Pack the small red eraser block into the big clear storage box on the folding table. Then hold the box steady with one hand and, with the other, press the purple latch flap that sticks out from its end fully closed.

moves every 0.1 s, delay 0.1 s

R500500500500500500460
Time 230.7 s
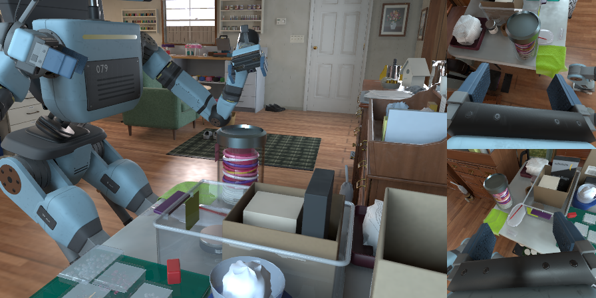C517 R428515436589544515517498402094e338582427 L518529544493557418407525525094e495581639

R503503497499498501460
R507508493496495502460
R511514489493491503460
R514518485492489505477
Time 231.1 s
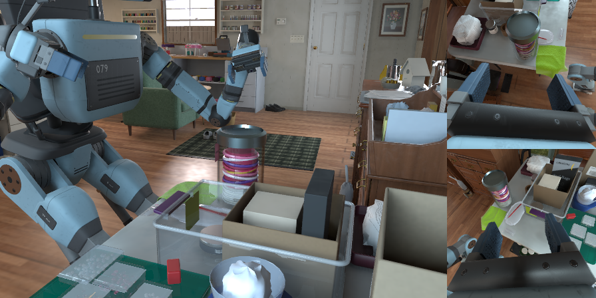C517 R431519433586547519525493403053e338581427 L518529544493557418407525525094e495581639

R516520482491488506500
R517520482490487505500
R517520482490487505500
R517520481490487506500
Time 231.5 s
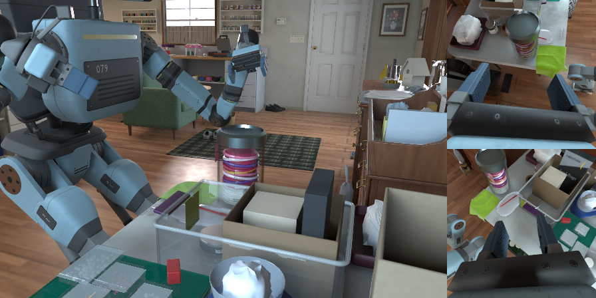C517 R439528425577557528544483412048e338576422 L518529544493557418407525525094e495581639

R517521481490487506500
R516521481490487505500
R516520481490487505500
R516520481490487506500
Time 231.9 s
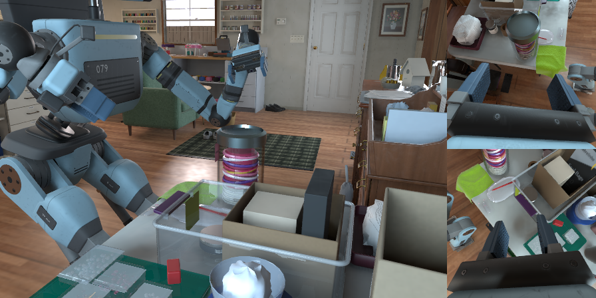C517 R446537416565568533563475426048e339568416 L518529544494557418407525525094e495581639

R517520481490487506500
R517520481490487505500
R516520481490487505500e514482488
R516520480489487505500e517485489
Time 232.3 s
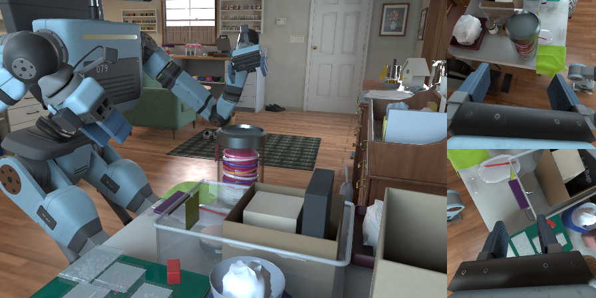C517 R453546408552579534579472445048e344558409 L518529544494557418407525525094e495581639

R517520480489487505500e519487490
R517520480490487505500e522491492
R516520481490487505500e525496495
R516520480490488506500
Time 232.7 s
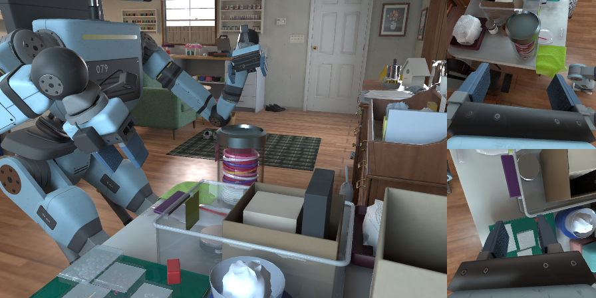C517 R461555399538587530590472468048e353554406 L518529544494557418407525525094e495581639

R517520480490488506500
R517520480490487505500
R517520480490487505500
R517520480489487505500
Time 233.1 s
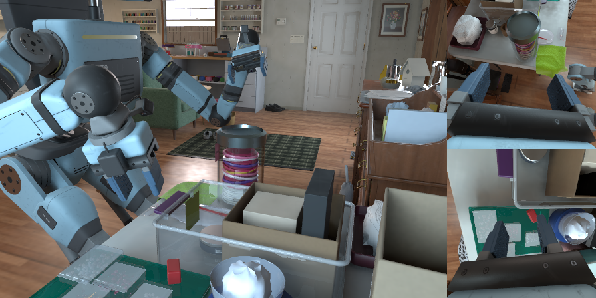C517 R468564390525594523597477490048e366554405 L518529544494557418407525525094e495581639

R516519481490487505500
R516518482491488505500
R513515484492490504500
R510511489494493503500
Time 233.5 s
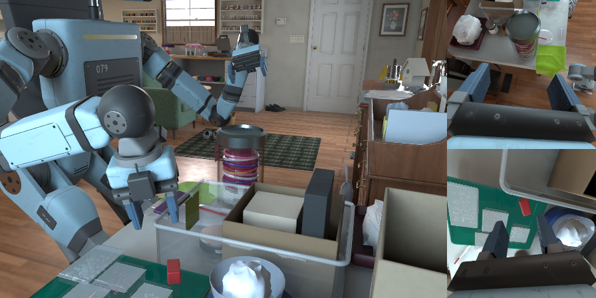C517 R475572382514598514598484511048e376553405 L518529544493557418407525525094e495581639

R505506494496496501500
R502502498
R500500499499500500500
R500500500
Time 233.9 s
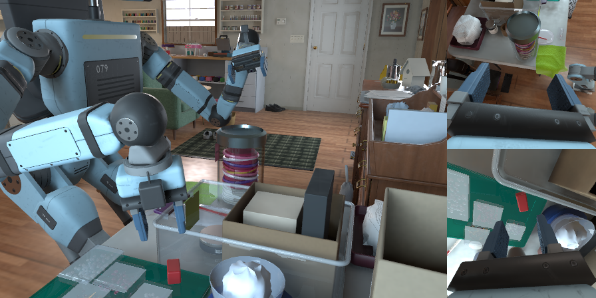C517 R476573380512599511598486515048e378553406 L518529544493557418407525525094e495581639

R500500501500500500492
R501507501
R503518502
R505528503500499500500
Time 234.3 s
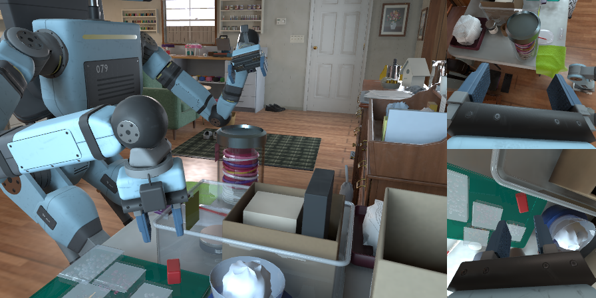C517 R477577380512599511598486515040e378554406 L518529544493557418407525525094e495581639

R505531503e503514507
R504528503e503513506
R503523502
R502518501
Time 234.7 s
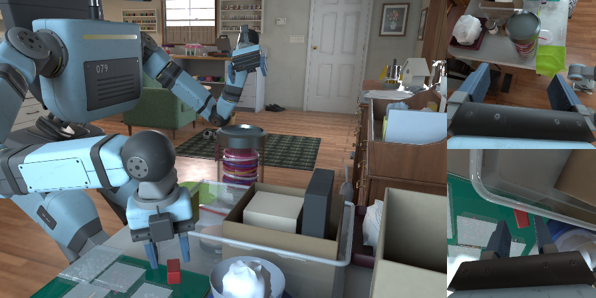C517 R478589382512599511598486516040e379559408 L518529544493557418407525525094e495581639

R502516501
R502511501
hold
hold
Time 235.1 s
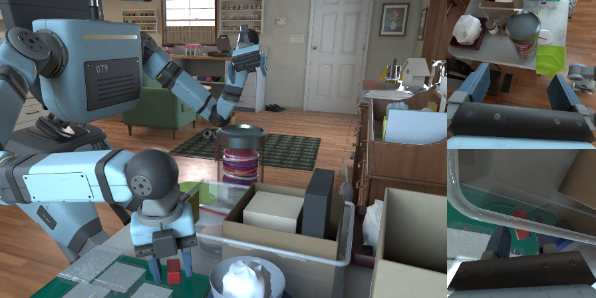C517 R479594382512599511598486516040e379560409 L518529544493557418407525525094e495581639

R500500500500500500460
hold
R500500500
hold
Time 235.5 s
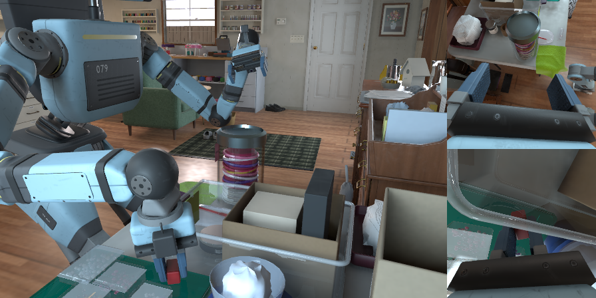C517 R479593382512599511598486516019e379560409 L518529544493557418407525525094e495581639

hold
hold
R501501500
R501494500
R500483500
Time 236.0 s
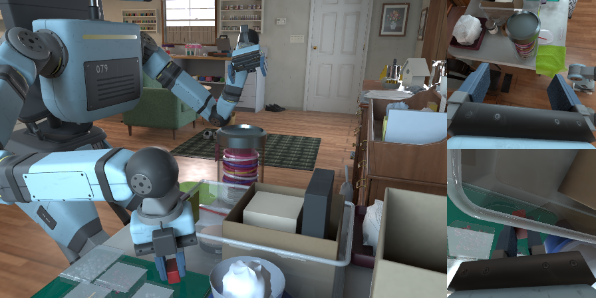C517 R479593382512599511598486516019e380560409 L518529544493557418407525525094e495581639

R500473500500501500500
R500468501500502501500
R502464504501505501500
R503460507501509502500e510492498
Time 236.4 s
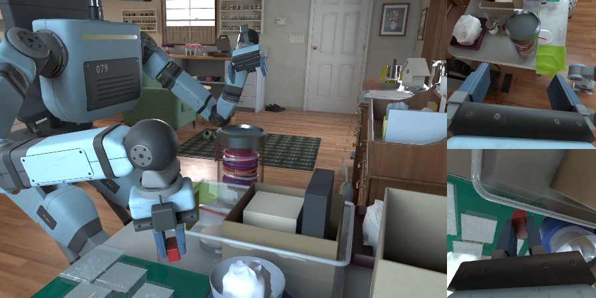C517 R480579383512599511598487512019e381555407 L518529544493557418407525525094e495581639

R505465515500512504500e511490498
R509478524500515504500e509486496
R512490529501516504500e508486496
R513497533501516504500e510492499
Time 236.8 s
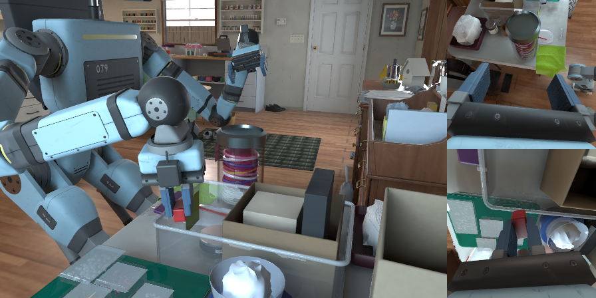C517 R483568392508599509599493490019e385550406 L518529544493557418407525525094e495581639

R513499533501516504500e511494500
R512500531501515504500e513497502
R510500526501512503500e512498502
R507501519500508502500e508494500
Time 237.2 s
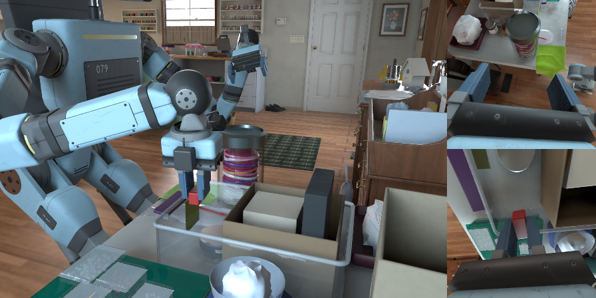C517 R488568406504600508595499468019e390549406 L518529544493557418407525525094e496581639

R504500511500505501500e504494499
Re502496499
hold
hold
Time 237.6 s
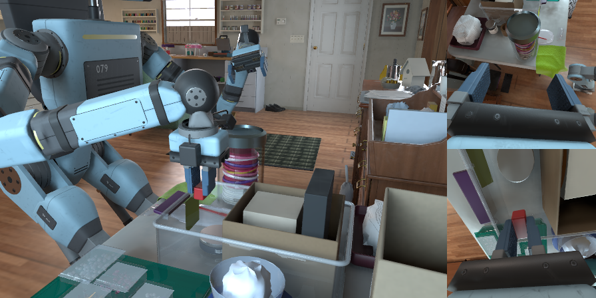C517 R490568408504600508593500464019e391547406 L518529544493557418407525525094e495581639

R500502500
R500512500
R500524500500500501500
R500535500
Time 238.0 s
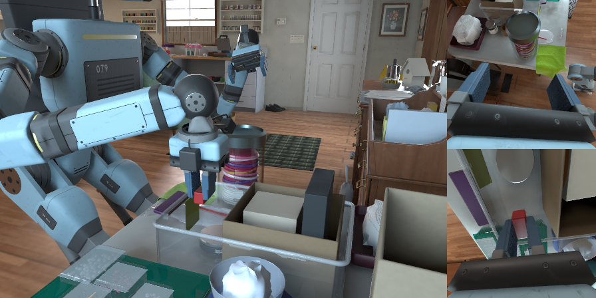C517 R490574408503600508593500464019e390549406 L518529544493557418407525525094e495581639

R501541500
R500543500
R500542500
R500538500
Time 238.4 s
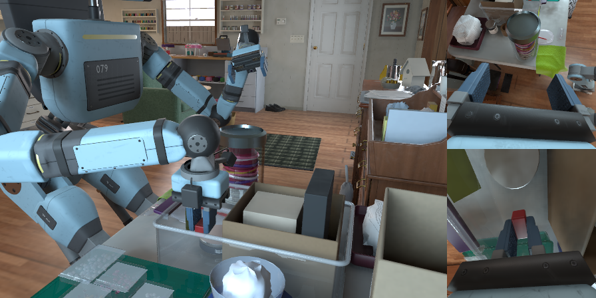C517 R490592408503600508593501464019e389554408 L518529544493557418407525525094e495581639

R500530500
R500521500
R499516501
R499513500
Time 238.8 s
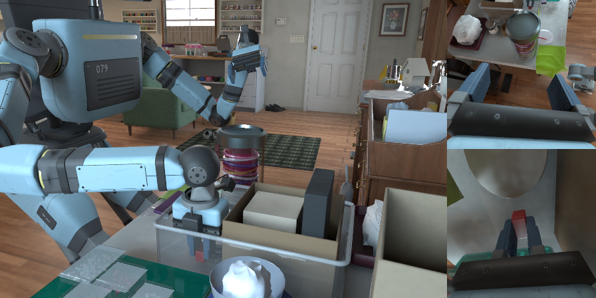C517 R490603408503600508593500464019e388558410 L518529544493557418407525525094e495581639

R500512500
R500507500
hold
hold
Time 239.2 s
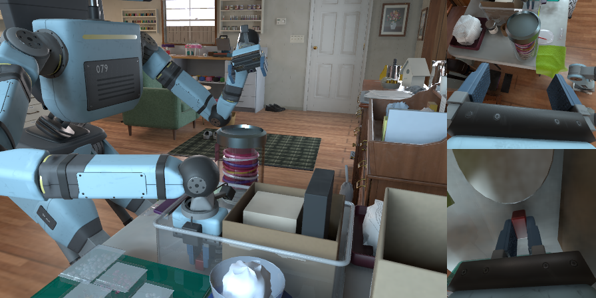C517 R490606408503600508593500464019e388559410 L518529544493557418407525525094e495581639

R500500500500500500525 L500500500500500500460
L500500500500500500460
L500500500500500500460
L500500500500500500470
hold
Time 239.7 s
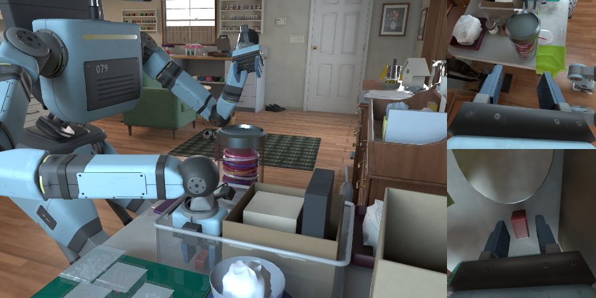C517 R490606408503600508593500464044e388559410 L518529544493557418407525525053e495581639

hold
hold
Le506492512
Le511484524
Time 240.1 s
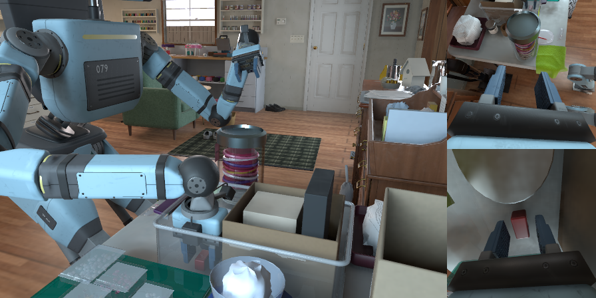C517 R490606408503600508593500464044e388559410 L518529544493557418407525525049e496579641

Le512480528
R500500500 Le511479527
Le510479525
R500500500 L500500499
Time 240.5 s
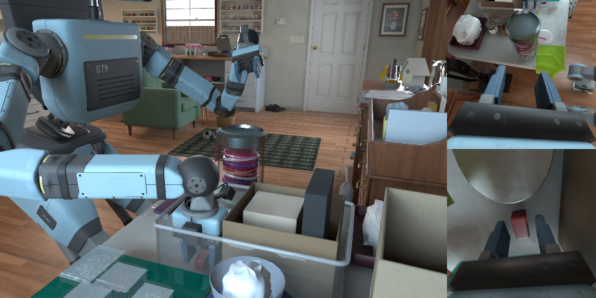C517 R490606408503600508593500464044e388559410 L518529544494557418407525525049e502570653

R500497500 L499500498
R500488500 L498501494
R500477500 L497502489501500500500
R500465500 L495503483503500501500
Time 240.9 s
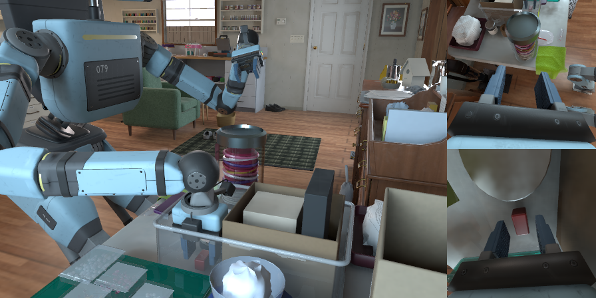C517 R490601408503600508593500464044e388557409 L517530541493557418407525525049e502570651

R500457500 L493503478503501501500
R500454500 L492504474503501501500
R500453500e505489497 L491505471504500501500
R500453500501501499500e505488497 L491506470504500501500
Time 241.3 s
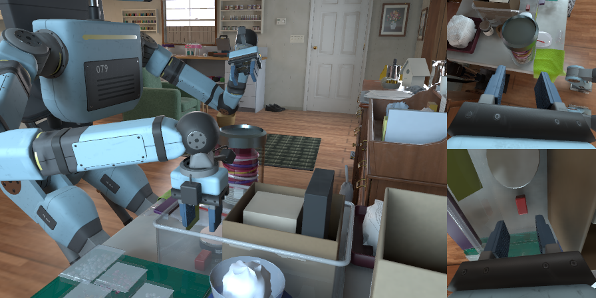C517 R490581409503600508593500464044e389551407 L514532530492562422406522527049e505568641

R499455501501502499500 L490505470504501502500
R495467503502507496500 L490505470504501502500
R492484505503512493500 L490505469504500501500
R490496505504513492500 L490505469504500501500e503492474
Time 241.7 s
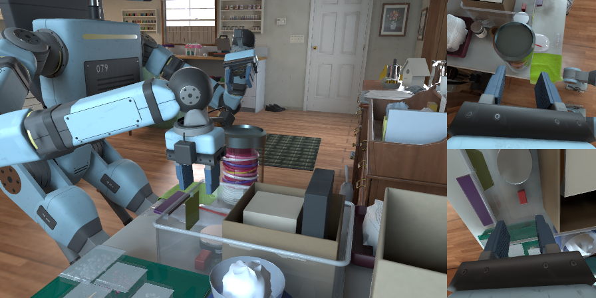C517 R488566410510599510589495455044e386547405 L509534516489566426406518529049e506566628

R490500504504514492500 L490505469504501501500
R490501505504514492500 L491505470503500501500
R490501506504514491500 L491506470503500501500
R490501505504514491500 L490505469504501501500
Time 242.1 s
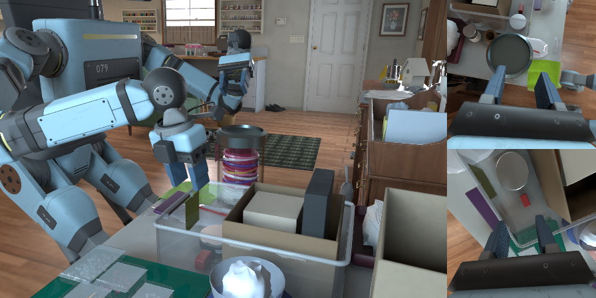C517 R483567412526596512576488436044e375548403 L505537503488570430406515531049e506563616

R490501504504514491500 L490505469504501501500
R490501504504514492500 L491505470503500501500
R490501505504514492500 L490505470503500501500
R490501504504514491500 L490506470504500501500
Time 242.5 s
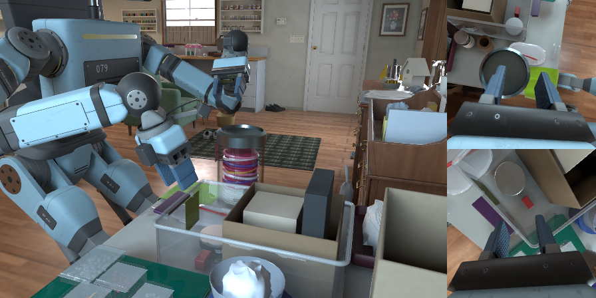C517 R479567414540591510558483421044e363547403 L500539489486574434406511533049e504559603

R490502504504514491500 L490508470504501501500e495491474
R490501504504514492500 L491509470503501501500e494491475
R490500504504514492500 L491511470503500501500e492493475
R490500504504514491500 L491512471503500501500e491494476
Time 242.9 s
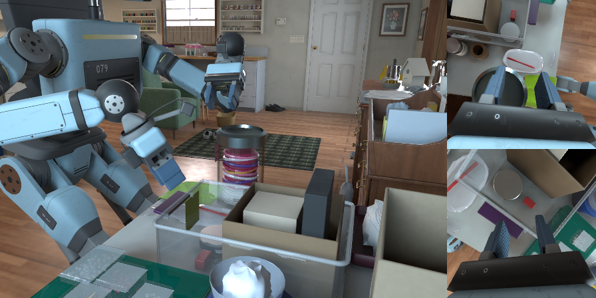C517 R474567416553584505537482409044e351543402 L496543475484577439406507534049e501556592

R490501504504514491500 L491513472503500501500
R489501504504514492500 L492513473503500501500
R489501504504514492500 L492515473502500501500
R489501504504514491500 L491517473502500501500e490494480
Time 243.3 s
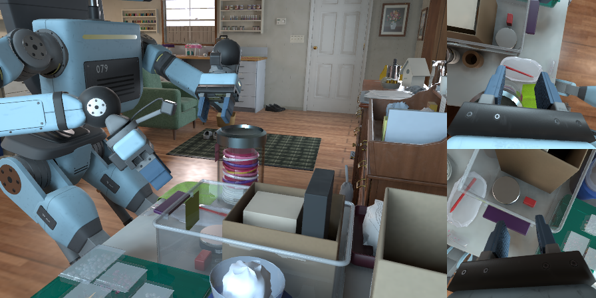C517 R470568418564577497514484402044e341536402 L492549463482580442406504535049e496553581

R490500503504514491500 L491518474502500501500e492490481
R489501503504514492500 L493518474502500500500
R489500503504514492500 L493519475502500500500
R489501504504514491500 L493520477502501501500
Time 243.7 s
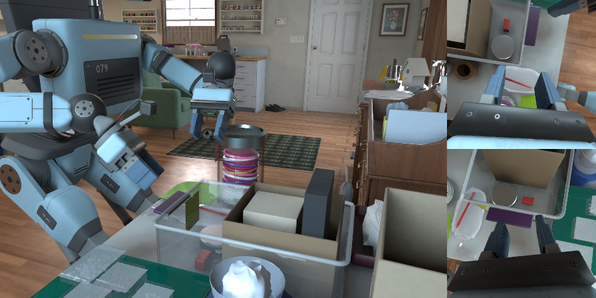C517 R465568419572568486491489401044e335527402 L488558451481582445406502535049e491550572

R489500504503514491500 L494519479
R489500503503513492500 L494516481501500500500
R490500503504512493500 L494513484
R493501502503510494500 L496509488501500500500
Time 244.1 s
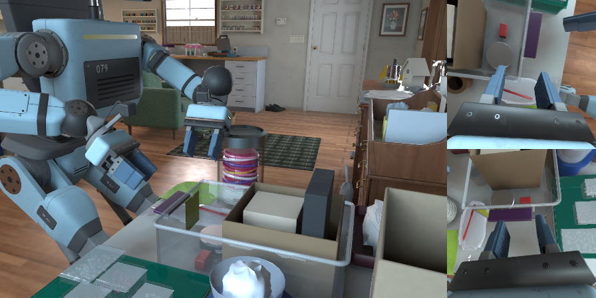C517 R460568421576560474470497405044e332519402 L486565443480583447407500536049e484549564

R495501502502507496500 L498507492
L499504495
R499500500
hold
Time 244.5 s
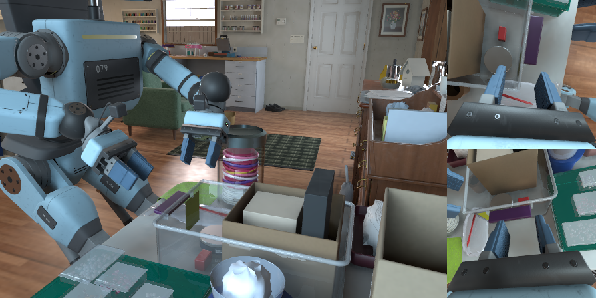C517 R459568421577557471464500407044e332518402 L485567441480583448407500536049e482549562

hold
R500500500500500500460 L499509500
R500500500500500500460 L499519499500499500500
R500500500500500500460 L499523498e498507501
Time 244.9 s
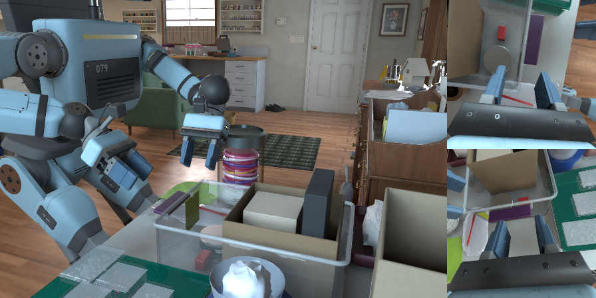C517 R459568421577557471464500407021e332518402 L485571441480583448407500536049e481551562

R500500500500500500480 L499522498e501502501
L499520499e503499502
L499517499
L500510500
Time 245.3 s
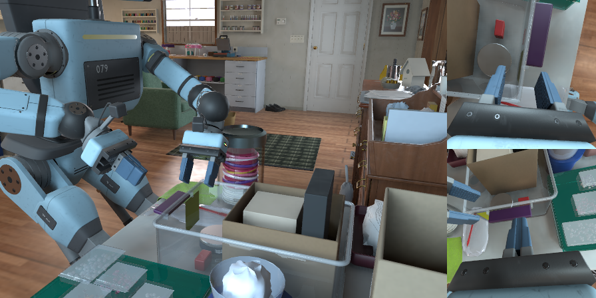C517 R459568421577557471464500407000e332518402 L484580440480583448406500535049e481551563

L500504500
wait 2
L500499500500500500460
L500500500500500500460
L500500500500500500460
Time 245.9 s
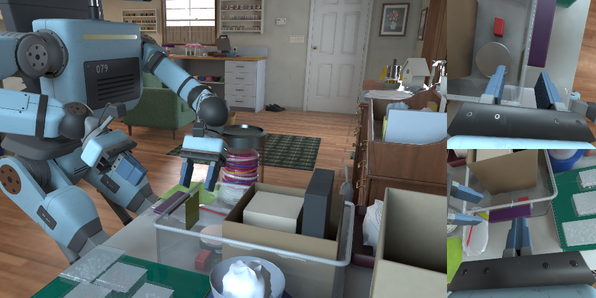C517 R459568421577557471464500407000e332518402 L484581440480583448406500535049e481552563

L500500500500500500460
hold
hold
R501501499
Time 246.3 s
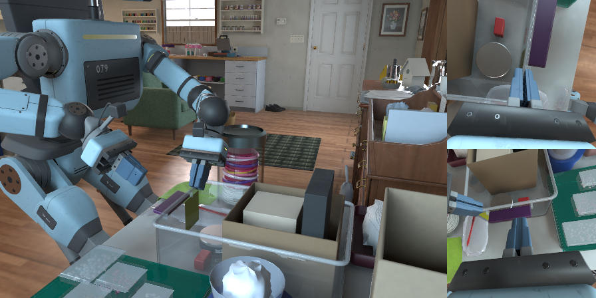C517 R459568421577557471464500407000e332518402 L484581440480583448406500535003e481552563

R506505497
R512510495e501544504
R515512493e504549506
R515513494
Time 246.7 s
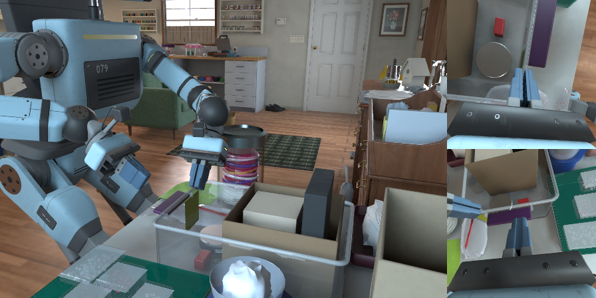C517 R462571420576557471465500406000e333533404 L484581440480583448406500535003e481552563

R513514496501500499500
R511517496
R507520497500500500500
R504521499
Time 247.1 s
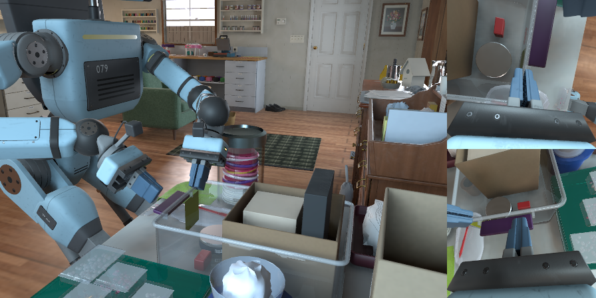C517 R468578418577557471465501406000e336545406 L484581440480583448406500535003e481552563

R501522499
R502523499
R502519499
R503514499
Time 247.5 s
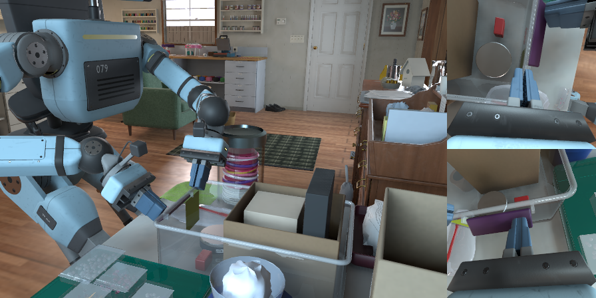C517 R469588417577557471465500406000e336553409 L485581440481583447406500534003e481552563

R504509499e504506501
R505506498
R503503498
R501500499
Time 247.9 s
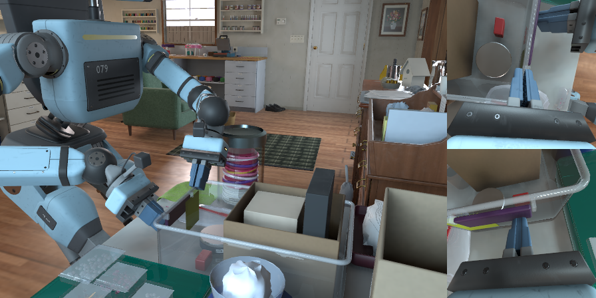C517 R470592417577557471465500407000e337555409 L485581440481583447406500534003e481552563

R496499501
R490499504
R488499505
R490499504
